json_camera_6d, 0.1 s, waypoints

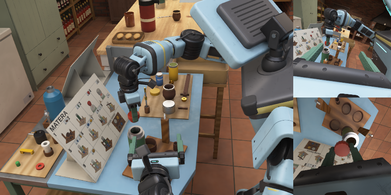R -51 67 1072, 9 81 57, 28 53 -80, 44. L 27 117 753, 5 -51 86, 99 -8 -11, 110. Base. Camera 909, -8 -82 -57
{"right": {"position": [-0.051, 0.067, 1.072], "rotation": [0.957, -0.227, 0.179, 0.276, 0.534, -0.799], "gripper": 0.044}, "left": {"position": [0.027, 0.117, 0.753], "rotation": [-0.120, -0.855, -0.504, 0.991, -0.077, -0.106], "gripper": 0.110}, "base": [0.000, 0.000, 0.000]}

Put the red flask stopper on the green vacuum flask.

{"right": {"position": [-0.052, 0.077, 1.065], "rotation": [0.947, -0.240, 0.216, 0.313, 0.522, -0.793], "gripper": 0.034}, "left": {"position": [0.027, 0.117, 0.753], "rotation": [-0.121, -0.855, -0.504, 0.991, -0.077, -0.107], "gripper": 0.110}, "base": [0.000, 0.000, -0.001]}
